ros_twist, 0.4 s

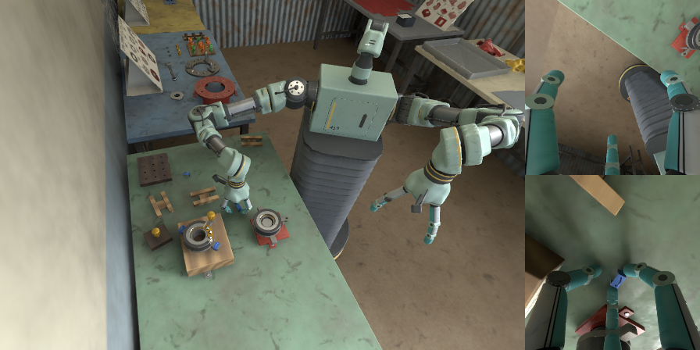R 404 -369 17, 0 0 -100, -63 78 0, 38, tips 0 -27 147, 23 14 147, -23 13 146. L 543 108 331, 0 0 -100, 0 -100 0, 142, tips 0 82 147, 71 -41 147, -71 -41 147. Base. Camera 1014 -247 928, -66 -4 -75, -15 99 7

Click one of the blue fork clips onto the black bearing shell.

right_twist: {linear: {x: 0.000, y: 0.000, z: 0.000}, angular: {x: 0.00, y: 0.00, z: 0.00}}
right_gripper: {position: 0.027}
right_thumb: {thumb_x: 0.000, thumb_y: 0.000, thumb_z: 0.000}
right_index: {index_x: -0.020, index_y: -0.012, index_z: 0.001}
right_middle: {middle_x: 0.017, middle_y: -0.011, middle_z: 0.003}
left_twist: {linear: {x: 0.000, y: 0.000, z: 0.000}, angular: {x: 0.00, y: 0.00, z: 0.00}}
left_gripper: {position: 0.142}
left_thumb: {thumb_x: 0.000, thumb_y: 0.000, thumb_z: 0.000}
left_index: {index_x: 0.000, index_y: 0.000, index_z: 0.000}
left_middle: {middle_x: 0.000, middle_y: 0.000, middle_z: 0.000}
cmd_vel: {linear: {x: 0.000, y: 0.000}, angular: {z: 0.000}}
